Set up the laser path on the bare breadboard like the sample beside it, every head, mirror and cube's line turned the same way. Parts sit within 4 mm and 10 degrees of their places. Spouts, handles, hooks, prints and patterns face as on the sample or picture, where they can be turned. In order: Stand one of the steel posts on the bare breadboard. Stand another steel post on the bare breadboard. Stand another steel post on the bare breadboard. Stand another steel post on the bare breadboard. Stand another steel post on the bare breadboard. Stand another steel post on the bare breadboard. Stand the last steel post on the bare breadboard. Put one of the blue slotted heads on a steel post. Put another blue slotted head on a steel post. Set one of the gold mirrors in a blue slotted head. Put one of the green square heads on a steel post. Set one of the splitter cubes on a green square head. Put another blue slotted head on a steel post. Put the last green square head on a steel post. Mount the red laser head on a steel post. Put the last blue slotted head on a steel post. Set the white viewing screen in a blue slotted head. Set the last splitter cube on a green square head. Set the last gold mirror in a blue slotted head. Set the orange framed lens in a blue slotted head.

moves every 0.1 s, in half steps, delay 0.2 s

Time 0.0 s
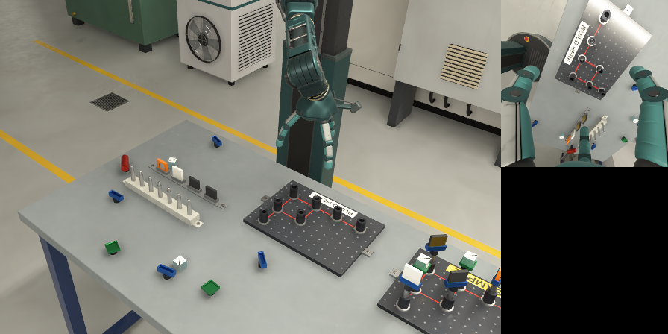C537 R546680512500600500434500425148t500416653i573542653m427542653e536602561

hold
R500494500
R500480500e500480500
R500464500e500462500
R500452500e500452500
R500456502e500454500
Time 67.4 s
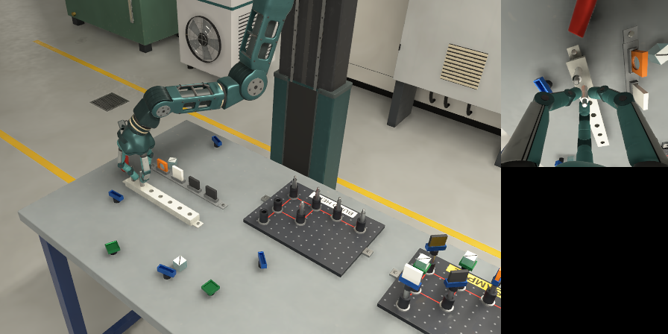C537 R431720534500600500600500506011t500487652i512507652m488507653e505663567

Rt500505497i493496496m508495495
Rt500514491i482489487m519489486
Rt500520488i475486481m526485480
Rt500515491i480489486m521488485
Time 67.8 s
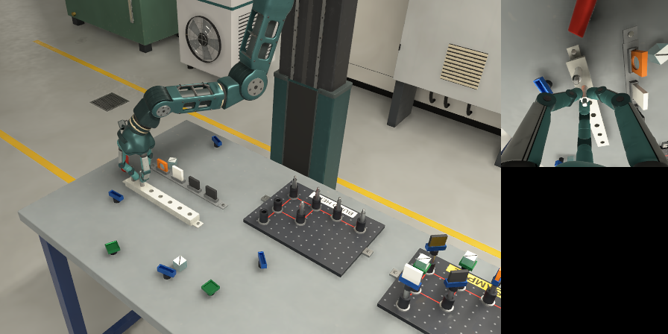C537 R431720534500600500600500506007t500488652i510506652m490506652e505663567

R500490500t500515492m520488486
R500476500
R502458498
R504442499
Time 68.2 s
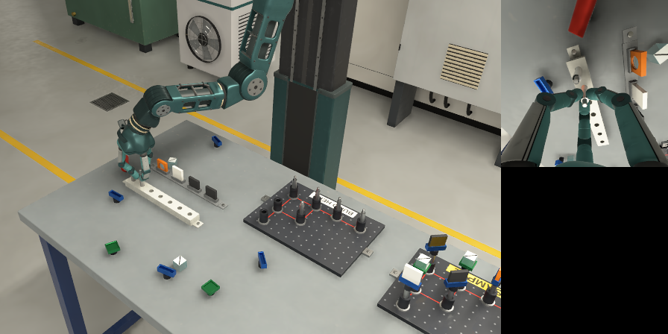C537 R431718534500600500600500506006t500489651i510506652m490506652e505663567

R520444494500498500500
R543462488500496500500t500517490i478487484m523487484
R573482482500494500500t500519488i475486481m525485481
R594492476500492500500t500521486i473484478m528484478
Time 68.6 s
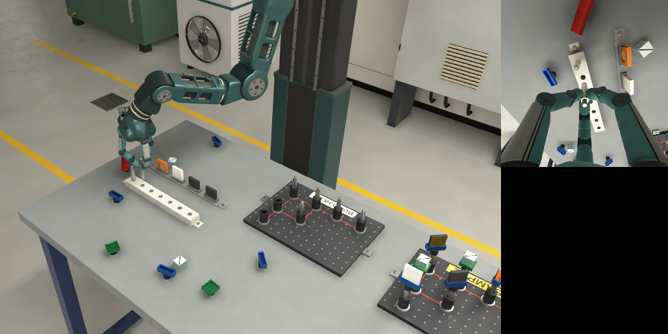C537 R435708533500600500600500507006t500489651i510506652m490506652e508663568

R607496472500490500500t500521487
R611498473500490498500
R611498473500490498500
R609500472500490498500
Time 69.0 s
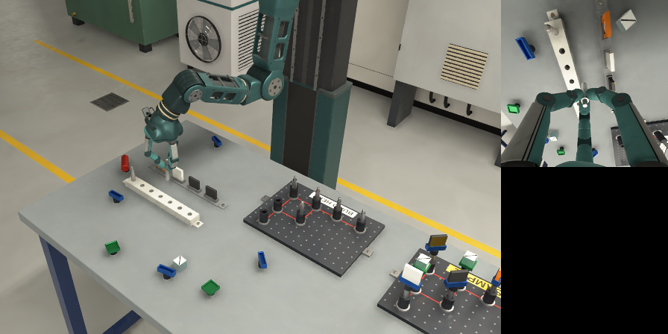C537 R456706527499600500599501514005t500489651i510506651m491505651e520666574

R612500471500490498500
R612498471500490498500
R612498471500492498500
R610500470500492498500
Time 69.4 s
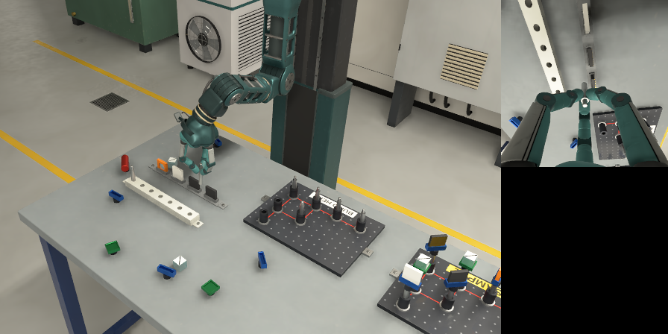C537 R480706522499600500598500521005t500489651i510506651m491505651e527666581

R610500470498490498500
R612498471498490498500
R609498472500490498500
R603498471500492498500
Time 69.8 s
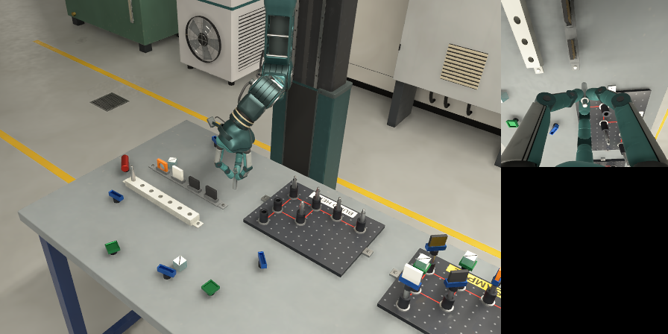C537 R503706516499600500596501527005t500489651i510506651m491505651e527666584

R590502475500492498500
R574506478500494498500
R552510486500496498500
R530512492
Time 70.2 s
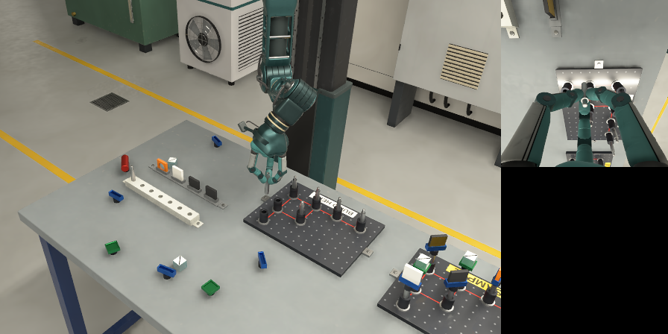C537 R522706511499600500594501533005t500489651i510506651m491505651e526666579

R513510498t500518490i476486482m524486483
R502506498t500514492i480489486m519488487
hold
R500500500
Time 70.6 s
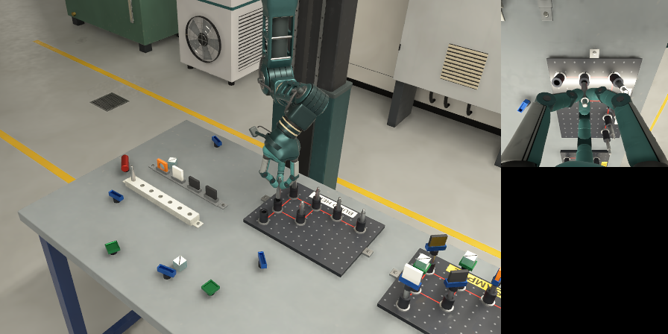C537 R526708510500600500594500534006t500489651i510506651m491505652e526666578

hold
R500502500502500498500
R498504498504500499500
R498508498504500499500
R498510498
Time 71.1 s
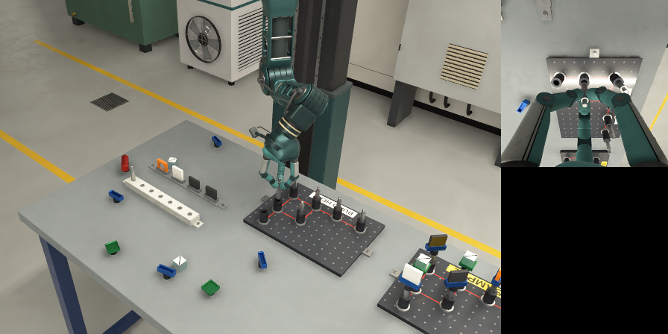C537 R526708510501600501594499533006t500489651i510506652m490505652e527666577

R500512498
R500512500
R500510502
R500510500
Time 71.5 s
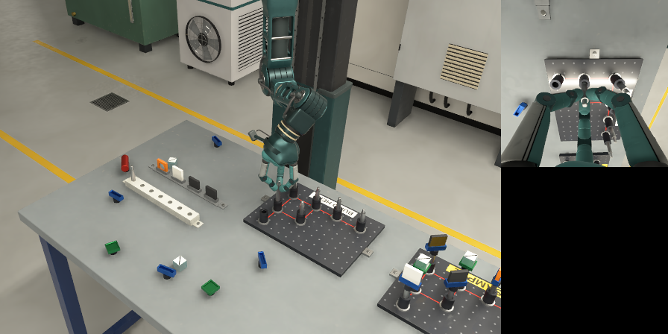C537 R526711510501600502594498533006t500489651i510506652m490505652e527666577

R500512500
R500512500
R500512500
R500512500
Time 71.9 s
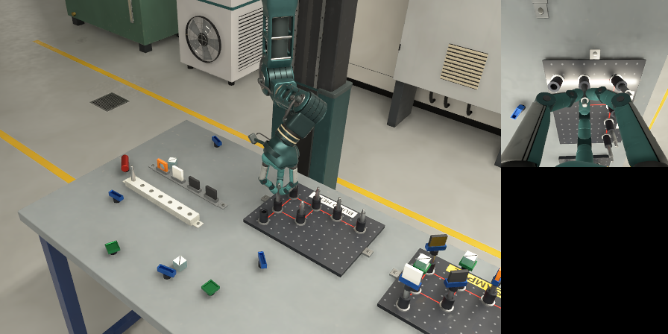C537 R526713510501600502594498533006t500489651i510506652m490505652e527666578

R500512500
R500510500
R500510500
R500512500
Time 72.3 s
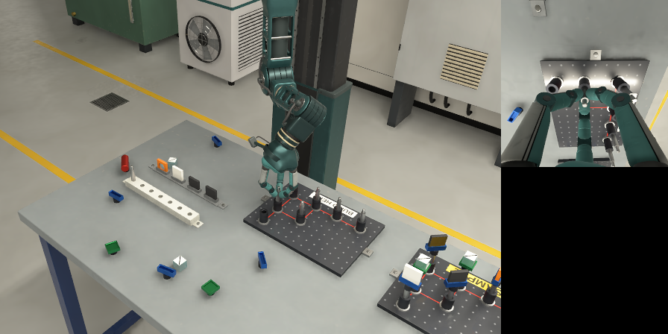C537 R526716510501600502594498533006t500489651i510506652m490505652e526666578

R500510500
R500506500
Rt500516491i478487483m521487485
Rt500519489i475486480m524485482
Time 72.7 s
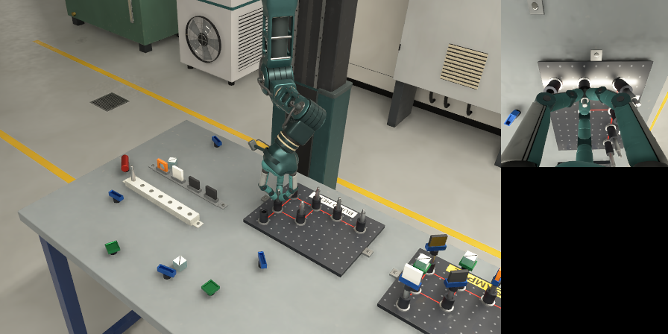C537 R526718510501600502594498533006t500489651i510506651m491505652e526666578

Rt500521488i473484478m526484480
Rt500514492i481489487m518489488
R500502500t500503499i495497498m505497498
R500500500t500499500i501500500m499500500
Rt500498500i501501500m499501500
R500496500t500498499i501501499m498501499
R500482500t500498500i502501500
R498464500t500494500i505503500m494504500
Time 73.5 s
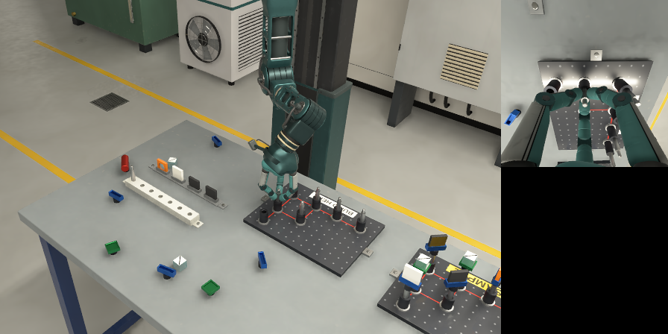C537 R526718510501600502594498533010t500487652i512507652m489506652e526666578

R498448502t500494501i505503501
R489442504t500495501m495503501
R470456508500502500500
R446474514500504502500i502501500
